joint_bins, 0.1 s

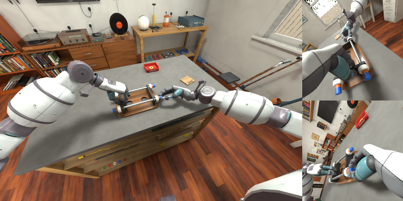R joints 52 68 -45 112 -44 26 -158, 619 -178 58, -17 98 -11, 94 12 -33, 12, tips 22 41 153, 33 73 155, 9 74 155. L joints 78 43 -49 114 82 -76 -25, 628 72 61, 0 0 -100, -14 99 0, 5, tips 22 -44 153, 30 -70 155, 6 -71 154. Torso joints 412. Camera 220 -17 520, 63 -14 -76, -22 -98 0

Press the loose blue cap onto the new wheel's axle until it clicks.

129 127 127 129 126 127 130 0 129 136 124 127 124 126 128 124 126 128 128 128 128 128 128 128 0 128 128 128 128 128 128 128 128 128 128
